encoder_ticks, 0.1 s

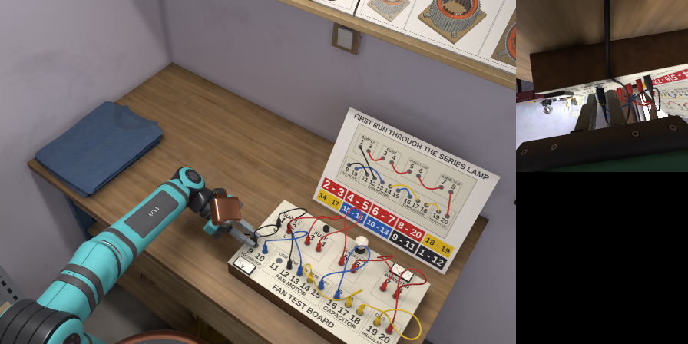R joints 14 -18 133 -61 85 116, 353 -276 82, -33 -82 -47, 93 -38 0, 19. Camera -350 -359 1153, 66 6 -75, 9 -100 -1
2212,1844,3560,1350,3011,3366,19

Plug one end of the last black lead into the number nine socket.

2212,1845,3560,1350,3011,3365,0
